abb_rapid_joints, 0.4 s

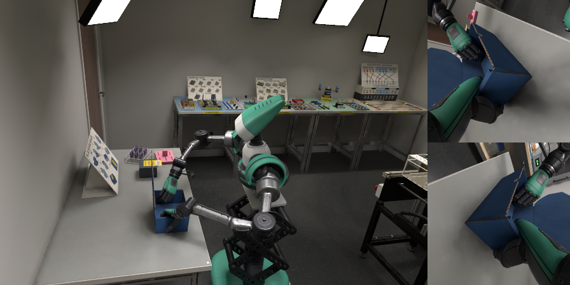R joints 87 35 -89 102 68 -45 -30, 539 20 879, 50 -5 -86, -2 100 -7, 6, tips 12 37 123, 18 57 124, 4 58 124, -12 59 121, -27 57 109. L joints 46 71 -44 112 85 -50 -62, 521 254 876, 47 14 -87, -15 99 8, 7, tips 14 -42 122, 20 -64 124, 4 -65 123, -12 -68 121, -28 -70 110. Torso joints 225. Base. Camera 527 1430 1845, -15 -91 -40, -99 14 7
T_ROB_R: MoveAbsJ [86.6,35.0,-89.0,102.3,67.5,-44.9,-29.8], vmax, fine, tool0;
T_ROB_R: g_MoveTo 6.0;
T_ROB_R: Set_thumb [12.2,36.9,123.1];
T_ROB_R: Set_index [18.3,57.4,124.3];
T_ROB_R: Set_middle [3.6,58.4,123.9];
T_ROB_R: Set_ring [-12.2,58.7,120.9];
T_ROB_R: Set_little [-27.4,57.3,109.0];
T_ROB_L: MoveAbsJ [45.8,71.1,-43.8,111.8,84.5,-50.3,-61.9], vmax, fine, tool0;
T_ROB_L: g_MoveTo 7.0;
T_ROB_L: Set_thumb [14.0,-42.5,121.7];
T_ROB_L: Set_index [20.5,-63.6,123.6];
T_ROB_L: Set_middle [4.1,-65.4,123.3];
T_ROB_L: Set_ring [-12.3,-68.2,121.3];
T_ROB_L: Set_little [-27.7,-70.0,109.6];
Set_torso [225.4];
Set_base [0.0,0.0,0.0];

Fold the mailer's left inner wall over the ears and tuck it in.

T_ROB_R: MoveAbsJ [86.1,35.3,-89.0,102.3,67.4,-44.0,-30.2], vmax, fine, tool0;
T_ROB_R: g_MoveTo 16.6;
T_ROB_R: Set_thumb [11.8,29.3,123.3];
T_ROB_R: Set_index [17.7,64.6,124.4];
T_ROB_R: Set_middle [3.7,65.3,123.9];
T_ROB_R: Set_ring [-12.1,65.5,120.8];
T_ROB_R: Set_little [-27.9,65.2,108.9];
T_ROB_L: MoveAbsJ [45.1,71.4,-43.6,111.7,86.0,-49.1,-63.7], vmax, fine, tool0;
T_ROB_L: g_MoveTo 37.4;
T_ROB_L: Set_thumb [14.8,-21.0,124.6];
T_ROB_L: Set_index [21.5,-72.6,125.6];
T_ROB_L: Set_middle [4.1,-72.2,124.9];
T_ROB_L: Set_ring [-12.3,-73.1,121.3];
T_ROB_L: Set_little [-27.7,-74.9,109.6];
Set_base [-0.4,0.1,0.0];
